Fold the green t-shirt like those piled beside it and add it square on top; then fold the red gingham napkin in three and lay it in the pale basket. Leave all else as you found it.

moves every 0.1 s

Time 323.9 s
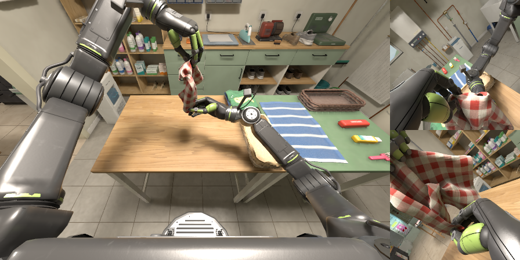C550 R500585350407504464464500593000t515551619i520560625m504555624r488554622l472556609e596607285 L501546360525597493407526525000t516449620i526443626m504445625r488449622l473447609e436545318 E500550

Rr500499500
Rt504519490m501494497
hold
Rr500499500l500499500
R501498499500500499500i498480492
R505496500501500498500m500493497 L498499498500499500500
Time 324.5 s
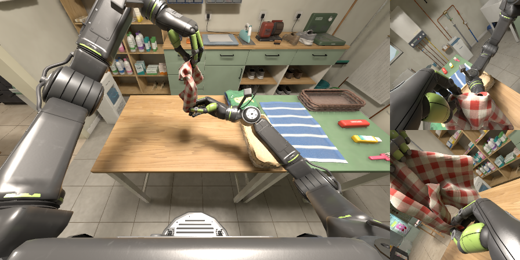C550 R501585350407505464464500593000t515552619i521560626m504555624r488553622l473554609e596606285 L501546360525597493407526525000t516449620i526443626m504445625r488449622l473447609e436545318 E500550

R510492501503500496500i498479492 L496499498500498500500
R515488501504500494500 L495500498500497500500
R518486501505500492500t504519489e517481505 L494500498500496500500
R520483502507501491500m501493497r500499500l500499500e518478506 L493501498500495500500
R519481501507500490500i500478491 L492501499500495500500
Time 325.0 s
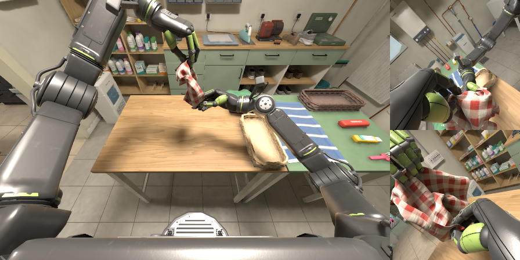C550 R510578351408521466465496593000t515551619i520560626m504555624r488552622l473554609e604598287 L498547360525597495405526518000t516449620i526443626m504445625r488449622l473447609e431547317 E500550

R518480501507500490500 L492501498500495500500
R516478502508501490500t504520489 L491501498501495500500
R514477502508501490500t504520489 L491502498501495500500
R513477501508501490500 L491502498500495500500
R513476501508501490500 L490502498500495499500
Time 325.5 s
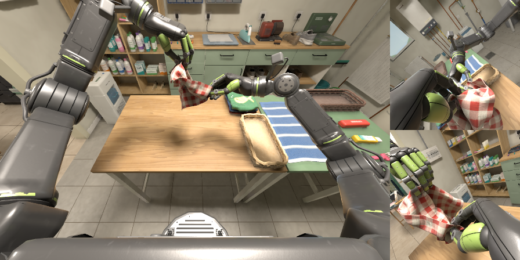C550 R519568353414543472465489593000t515552620i521560626m504555624r488551622l473553609e610586289 L494548360526597498404526508000t516449620i526443626m504445625r488449622l473447609e425550316 E500550

R512474500508501490500 L490503497500495500500
R510473500508501490500 L490503497500495500500
R509473500508502490500 L491503497500495500500
R507474500508502491500 L490503497500495500500
R505477500507501492500 L492502496500496500500
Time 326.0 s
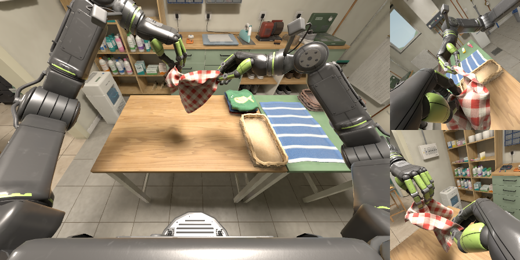C550 R525555354423561483465482592000t515552619i521560626m504555624r488551622l473553609e613574293 L489550359526597500403526499000t516449620i526443626m504445625r488449622l473447609e418553313 E500550

R503482500505501494500 L494502497500497500500
R502488499504501497500 L496501498500498500500
hold
R500498499
hold
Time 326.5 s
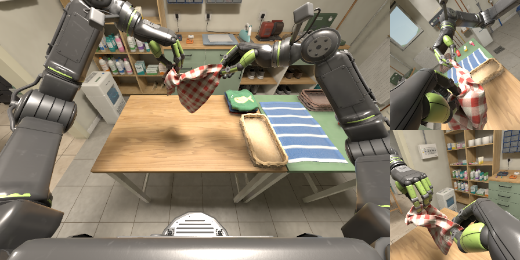C550 R526551354425565487465479591000t515552619i521560626m504555624r488551622l473553609e613570294 L487551359526597501403526497000t516449620i526443626m504445625r488449622l473447609e416555312 E500550

R499499499500500499500
hold
hold
hold
hold
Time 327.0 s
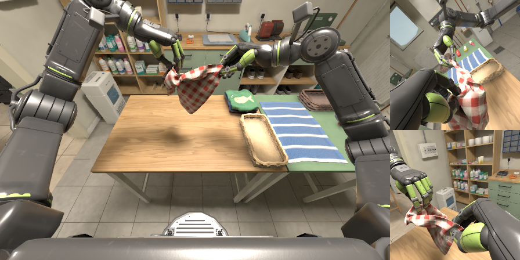C550 R526551354426566487465479591000t515552619i521560626m504555624r488551622l473553609e613570294 L487551359526597501403526497000t516449620i526443626m504445625r488449622l473447609e416554312 E500550

hold
hold
hold
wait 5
R500497498
R499494498 Lt502484491i494516493m501506497r500499500l499499500
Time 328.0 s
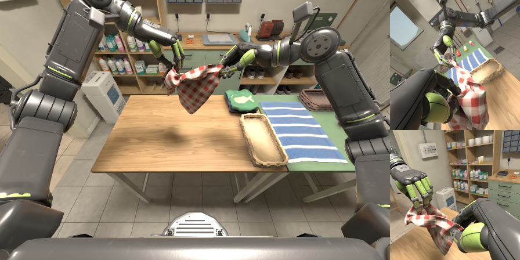C550 R526551354426566486465479591000t515552619i521560626m504555624r488551622l473553609e613570294 L487551359526597501403526497000t516449620i526443626m504445625r488449622l473447609e416554312 E500550

R499493499 Lt500502500i495506497m500498499r500492500l499493501
R499493499 Lt500514504i496500499m500495500l500492500
R500493499 Lt500528505i499488500m500486501r500482500l500483500
R500493499 L498499499t501530504i497486500m500485501r500487500
R499493499501501499500 L494497498499498500500t500517501i498489500m500491500l500491500
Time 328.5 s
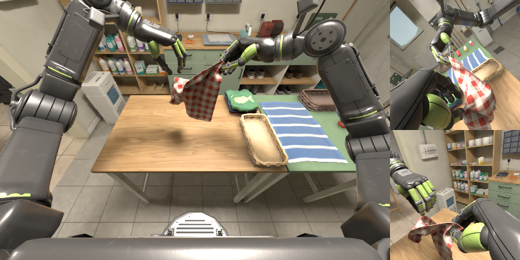C550 R526547354426566487465479591000t515552619i521560626m504555624r488551622l473553609e612568296 L487551359526597501403526497025t515473624i522433626m504432625r488432622l472431609e416554312 E500550

R498492499502501498500 L489494498497496501500t500503500i499498500m500499500r500498500
R497490498502501497500 L483490498496493501500t500501500i500498500m500498500r500496500l500496500
R497488499503502497500 L478489497494491501500t500503500i501495500m500495500r500494500l500494500
R496487499504502496500 L475491497493490501500i500495500
R496488498504502495500 L474493496492490501500
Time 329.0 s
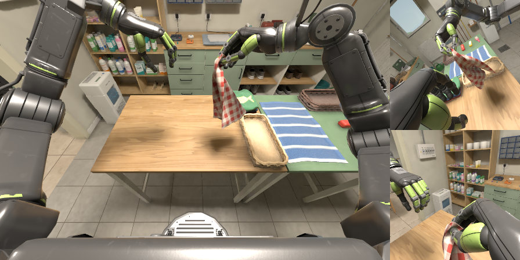C550 R525543354429570492466477591000t515552619i521560626m504555624r488551622l473553609e611564298 L478547358524597495404523481040t515481624i521425625m504425625r488425622l472423609e410552310 E500550

R496488499504502496500 L474497495491490500500
R495490499503502496500 L475502495490489500500
R494491499503502496500 L476506493490489499500e482504488
R494491499504502497500 L476508492490490497500e479506485
R493491498503502497500 L475511491489490497500e481511485
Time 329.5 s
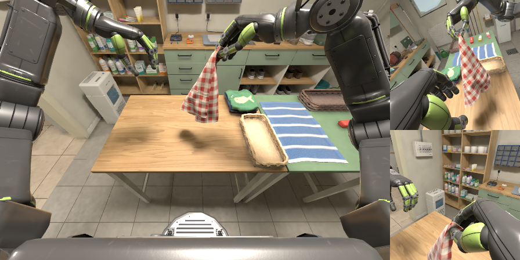C550 R522538355435576500468473591000t515552619i521560626m504555624r488551622l473553609e609559300 L464549355528594482411519458041t515481624i521425625m504425625r487424622l472422609e400554303 E500550

R493492498503502497500e496489504 L476513490489490496500e482513485
R493493499503502497500 L479515490490490496500e481514482
R493493499503502497500 L481515490490490495500e482513482
R493494498502502497500 L485515490490491494500e483512481
R494494499502502497500 L488515491491490494500e484512480
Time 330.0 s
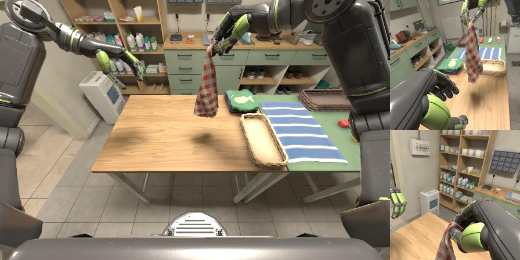C550 R518534355439579506470471591000t515552619i521560626m504555624r488551622l473553609e607553303 L453557350541586470422516439041t515481624i521425625m504425625r488424622l472422609e390561293 E500550

R494495499503502497500 L492515492491490494500
R494496498503502497500 L496514493491490494500
R494495498502502497500 L499513494492489494500
R495496498502502498500 L500513494493489493500
R495496498502502498500 L500514494493490493500
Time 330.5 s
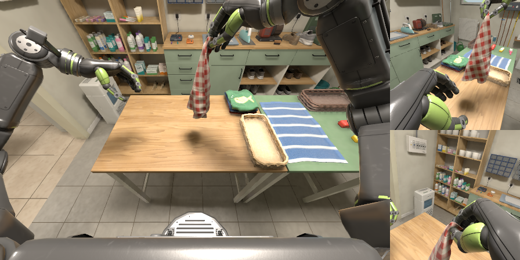C550 R515533355444582511472468591000t515552619i521560626m504554624r488551622l473553609e604550305 L451564347555576467437513424041t515481624i521425625m504425625r487424622l472422609e383567282 E500550

R494496498502502497500 L501514494493490493500
R494496499502502497500 L503513494494489492500
R495497498502502498500 L505514494495489492500
R495497498501502498500 L507515494495489492500
R495497498501502498500 L508514494495489491500
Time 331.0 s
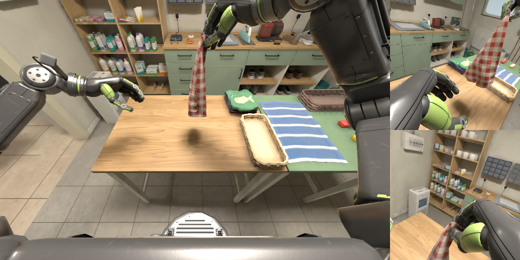C550 R512531355449584516474467591000t515552619i521560626m504554624r488551622l473553609e601547307 L453573344574562473458510410041t515481624i521425625m504425625r488424622l472422609e377570270 E500550

R495498499501502498500 L509513495496490492500
R496498498501502498500 L510512496497491493500
R497499499 L509509497497493494500
R499499499501501500500 L508506497498495496500
R500499499
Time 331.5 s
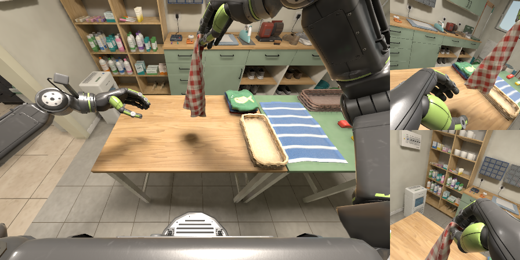C550 R509531355451585519476466591000t515552619i521560626m504554624r488551622l473553609e598545308 L458579343585550481474509404041t515481624i521425625m504425625r488424622l472422609e375571263 E500550

L502500499
L501499499500500500500
hold
hold
hold
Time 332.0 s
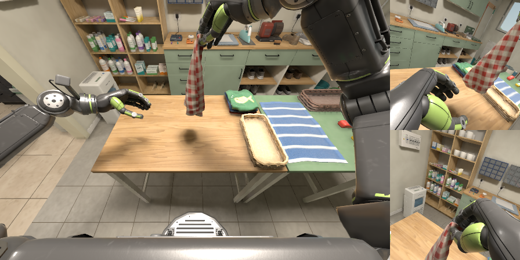C550 R509531355451585519476466591000t515552619i521560626m504554624r488551622l473553609e598545308 L458579343585550482474509404041t515481624i521425625m504425625r488424622l472422609e375571263 E500550

R503499498 L502499499
L503499500
hold
hold
hold
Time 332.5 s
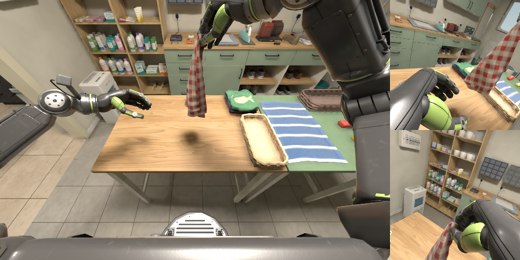C550 R509531355451585519476466591000t515552619i521560626m504554624r488551622l473553609e599545308 L459579343585550482474509404041t515481624i521425625m504425625r487424622l472422609e375571263 E500550

hold
R502499499
hold
hold
R501500499
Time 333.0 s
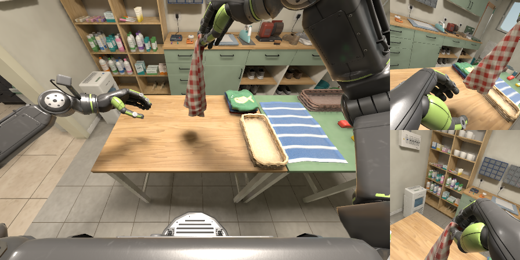C550 R510531355451585519476466591000t515552619i521560626m504554624r488551622l473553609e599545308 L459579343585550482474509404041t515481624i521425625m504425625r487424622l472422609e375571263 E500550

R501504499e500504500 L501504499e500504501
R501512499e500511500 L501512499e500512501
R501519498e500519500 L501519499e500519500
R501524498e500523500 L501523499e500522500
R501524499e500524500 L501524499e500524500
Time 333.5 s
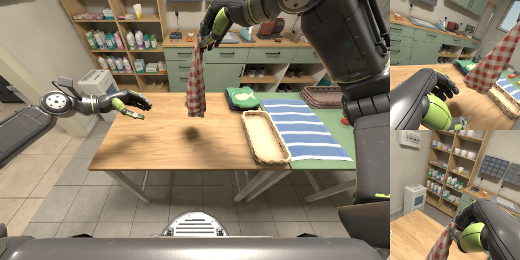C550 R510532355451585519476466591000t515552619i521560626m504554624r488551622l473553609e599545308 L459580343585550482474508404041t515481624i521425625m504425625r488424622l472422609e375571263 E500550

R501521499e499522501 L501521499e500523500
R501519499e499521501 L501519499e500522500
R501520499e499521500 L501519499e500521500
R501519499e499520500 L501519499e500521501
R502514499e498517501 L501514499e500520501
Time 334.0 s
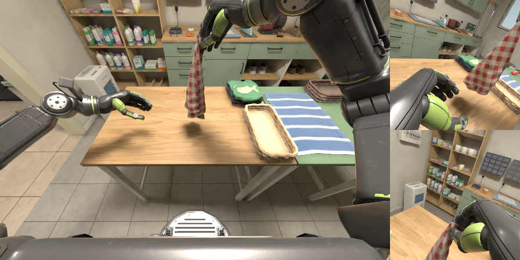C550 R509533356451585519476466591000t515552619i521560626m504554624r488551622l473553609e599545308 L459581343585550482474509404041t515481624i521425625m504425625r488424622l472422609e375571263 E500550

R502506498e498510501 L501506499e500513501
hold
R501499499 L501499499
hold
hold
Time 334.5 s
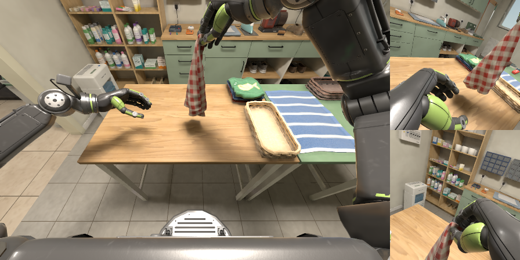C550 R510531356451585519476466591000t515552619i521560626m504554624r488551622l473553609e599545308 L459579343585550482474509404041t515481624i521425625m504425625r488424622l472422609e375571263 E500550

hold
hold
R499499495499502499500 L500499499501500502500
R496499491498504499500 L499498500501501504500
R492499486497505499500 L497497500501501506500
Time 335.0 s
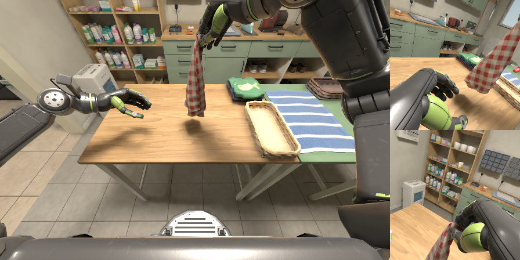C550 R509531354452586519478467592000t515552619i521560626m504554624r488551622l473553609e598543309 L458579344583552481473509404041t515481624i521425625m504425625r488424622l472422609e375571264 E500550

R489499483495506499500 L496497501502501507500
R488499481494508499500 L495496501502501509500
R488500481495508499500 L495497501502501510500
R488500482495508499500 L495497501503502510500
R489500483495508499500 L495497501503502510500
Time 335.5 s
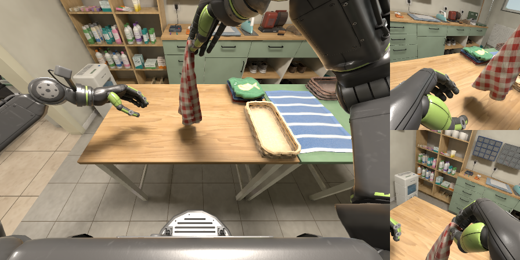C550 R502531345456588517491477597000t516552620i521560626m504554624r488551622l473553609e590536311 L455578345573566482469508405041t515481624i521425625m504425625r488424622l472422609e375568267 E500550

R490500484495507500500 L495497501502502510500
R491500485495506500500m501493497 L495497501502502510500
R492501487495506500500 L495497501503502510500
R492501488496506500500 L495497500503502510500
R492501490497506500500m500493496 L495497500503502510500
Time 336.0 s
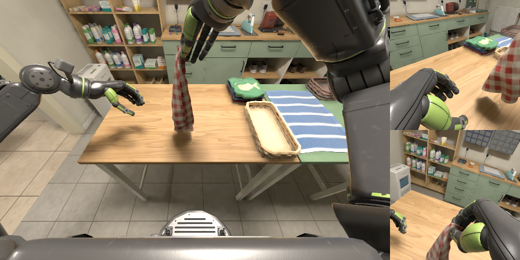C550 R497532337459590515504485599000t515552620i521560626m505554625r488551622l473553609e582531313 L451578346558579483464506407041t515481624i521425625m504425625r488424622l472422609e376566270 E500550

R493501492497505500500r500499500 L496497500503502510500
R494502493497505500500e492490499 L496498499503502510500
R495502495497505500500e495488497 L495498499503502510500
R496502496498504500500e495489497 L495497499503502510500
R496502498498503501500e496492498 L496497499503502510500
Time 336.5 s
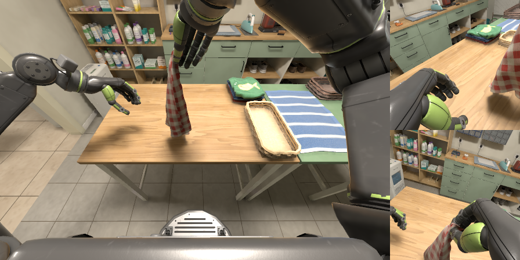C550 R493534335460591514513491599000t515552620i521559626m504554625r488551622l473553609e578525312 L447577346542590486460504408041t515481624i521425625m504425625r487424622l472422609e377564273 E500550

R497503499498503501500 L497498499502502509500
R499505499499503500500 L497499499502502508500
R500505499e498499500 L497499499502502506500
R500503499500501500500e501496498 L498498498502502504500
R501502502e503495497 L500498498501501503500
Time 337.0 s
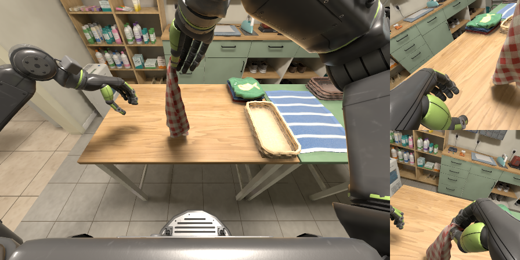C550 R491536335460591514517493598000t515552620i521559626m504554625r488551622l473553609e577523312 L445578346529595488456502410041t515481624i521425625m504425625r488424622l472422609e378563274 E500550

R502503506e505497498 L501498499501500502500
R504505511e505502500 L502499499501500502500
R505508515 L501499499501501502500
R505510517 L501499499501501503500
R506511518 L501499499502500503500
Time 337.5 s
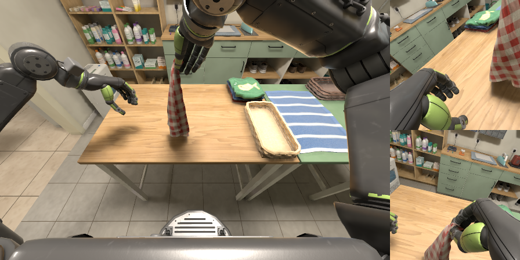C550 R493541342460591514517493598000t515552620i521559626m504554625r488551622l473553609e579526312 L444578346525596489455502411041t515481624i521425625m504425625r488424622l472422609e378563275 E500550

R507512518 L502499499502500503500
R507512517 L502498498501501503500
R507512517 L503498499501501503500
R507512515 L503499499501500503500
R505507509
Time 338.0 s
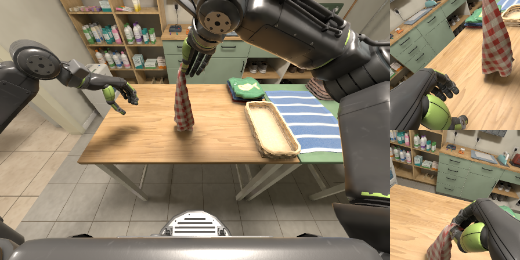C550 R496548352460591514517493598000t515552620i521559626m504554625r488551622l473553609e583532313 L445578346519598492454501411041t515481624i521425625m504425625r488424622l472422609e379562276 E500550

R503501502
hold
hold
hold
R504505506 L503499499501501502500
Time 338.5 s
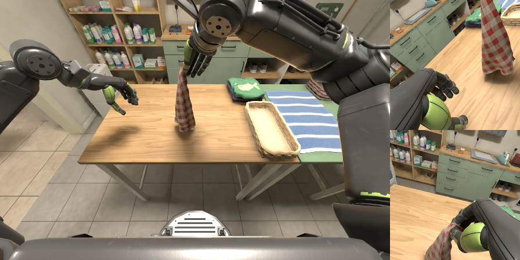C550 R496548352460591514517493598000t515552620i521559626m504554625r488551622l473553609e583533313 L445578346519598492454501411041t515481624i521425625m504425625r488424622l472422609e379562276 E500550

R507512514 L504498499501501503500
R510515517 L505498499501500503500
R510514516 L505499499501500503500
R509514515 L505499499501501503500
R509514514e507509499 L505498499501501502500
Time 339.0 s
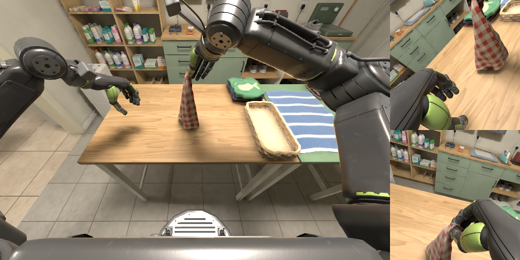C550 R500556361460591513517493598000t515552620i521559626m504554625r488551622l473553609e586539313 L447578346513599493453500412041t515481624i521425625m504425625r488424622l472422609e380562279 E500550

R510514514e508507498 L505499499501500502500
R510514515 L505499499501500503500
R510514515 L506499500501501502500
R511515514 L507500500501502502500
R511515514500499500500 L507500500501501502500
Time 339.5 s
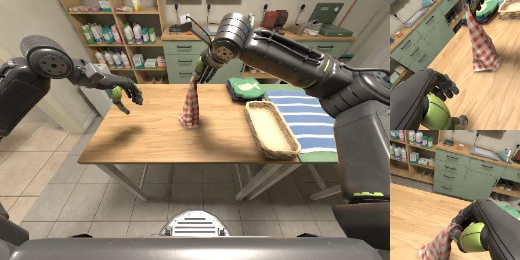C550 R505565370460591513517493598000t515552620i521559626m504554625r488551622l473553609e590544313 L449578346509599495452500412041t515481624i521425625m504425625r488424622l472422609e381562281 E500550

R511514514 L508499500501501502500
R511514513501499500500 L508500500501501502500
R511514513501499500500 L509500500501501502500
R511515514500499500500 L509500500501501502500
R511515513500499500500 L509500500501501502500
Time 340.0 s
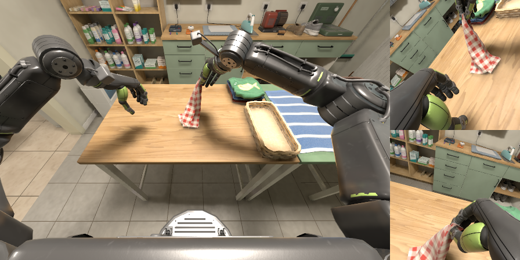C550 R511573378460591512515493599000t515552619i521559626m504554625r488551622l473553609e592550312 L453578347505600497450500413041t515481624i521425625m504425625r488424622l472422609e384562285 E500550

R512515513500499500500 L509501500501500501500
R512514513500498501500 L510501500501500501500e504498506
R512514513501497501500 L511500500501500502500
R512514514501497500500 L511500500502500502500
R512514514500497500500 L512501500
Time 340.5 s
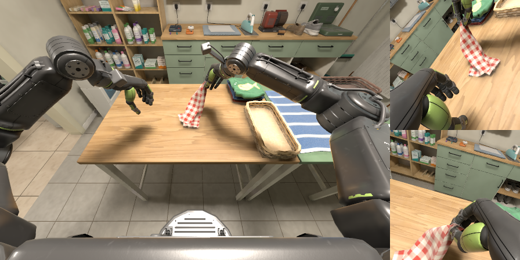C550 R516581385459590511511493599000t515552619i521559626m504554625r488551622l473553609e595555311 L458579347503600498450500414041t515481624i521425625m504425625r488424622l472422609e386562288 E500550

R512514513500497500500e503505498 L512502500501500501500
R512514513500496500500 L513502500501500502500
R513513513501496500500 L513501500
R514513513501496500500 L514501500
R514513512500496500500t504520489 L514501501
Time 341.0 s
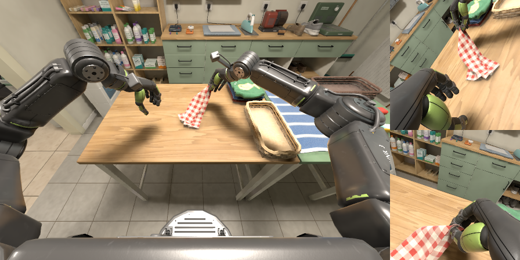C550 R522589393458591508504493600000t515552619i521559626m504554625r488551622l473553609e595558310 L464580348500600500450500413041t515481624i521425625m504425625r488424622l472422609e390562293 E500550

R514512512500495500500 L515502501
R515512512500495500500 L516502501
R516511512500495500500 L517502502
R516511511501495500500 L517502503
R515510511501495500500l500499500 L517502503
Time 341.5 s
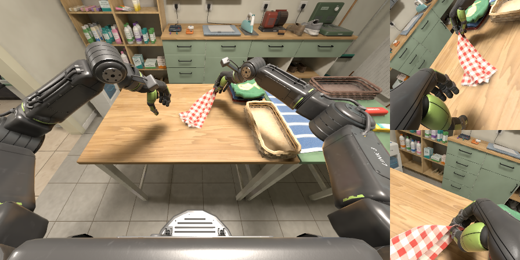C550 R531597401458591503493493600000t515553620i521559626m504555625r488551622l473553609e594563310 L474582349500600500450500413041t515481624i521425625m504425625r488424622l472422609e396563299 E500550

R513509509500495500500 L516502502
R511506506500496500500 L512502501
R508503504500497500500 L508501501
R504501501 L505500500
hold
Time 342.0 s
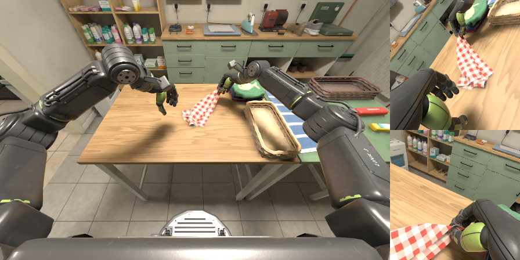C550 R536601404457590500486493599000t515553620i521559626m504555625r488551622l473552609e592565311 L479583351500600500450500413041t515481624i521425625m504425625r488424622l472422609e401564303 E500550

R500499499
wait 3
R499498499 L499499499
R498498499
L499499499
hold
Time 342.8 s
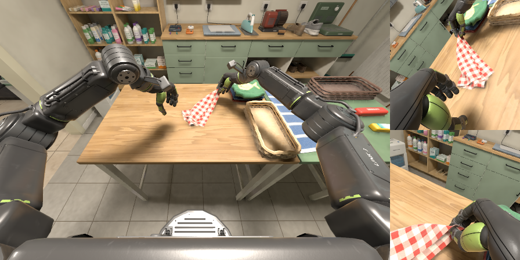C550 R536601404457590500486493599000t515553620i521559626m504555625r488551622l473552609e592565311 L479583351500600500450500413041t515481624i521425625m504425625r488424622l472422609e401564303 E500550

hold
hold
L504501500t500499500i500501500m500501500r500501500l500501500
R500499499 L508504503501500501500
L513508505501499501500
L517510507500499501500
